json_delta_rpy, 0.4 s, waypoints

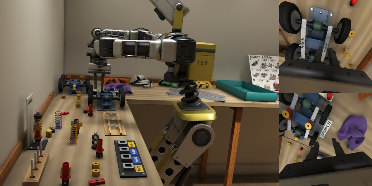R 430 -460 150, 0 0 -100, -68 -73 0, 44. L 386 -159 93, 0 0 -100, 100 8 0, 21. Base. Camera 291 1311 384, -8 -98 -21, -100 6 7

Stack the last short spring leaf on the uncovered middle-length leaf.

{"right": {"position": {"x": 0.7, "y": 0.2, "z": 0.3}}, "left": {"position": {"x": -25.5, "y": 71.8, "z": 10.0}, "rotation": {"roll": 0.0, "pitch": -0.1, "yaw": -19.5}}}
